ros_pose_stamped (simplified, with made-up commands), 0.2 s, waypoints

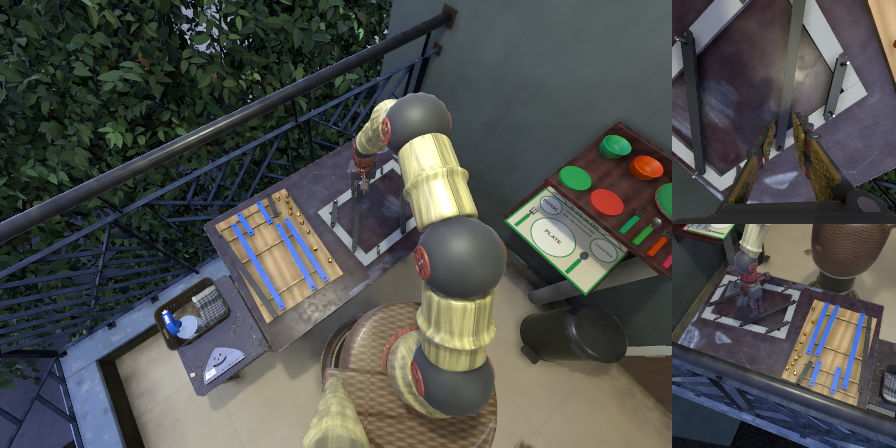R 645 165 713, 0 0 -100, -17 99 -1, 28. Base. Camera 41 200 1682, 42 4 -90, 10 -99 0
pose: {position: {x: 0.6445, y: 0.1653, z: 0.7135}, orientation: {x: -0.086, y: 0.996, z: -0.002, w: 0.001}}
gripper: {position: 0.0284}
base: {forward: 0.0000, left: 0.0000, turn_left: 0.000}

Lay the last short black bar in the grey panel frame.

pose: {position: {x: 0.6359, y: 0.2196, z: 0.7135}, orientation: {x: -0.090, y: 0.996, z: 0.001, w: 0.000}}
base: {forward: 0.0002, left: 0.0000, turn_left: 0.001}
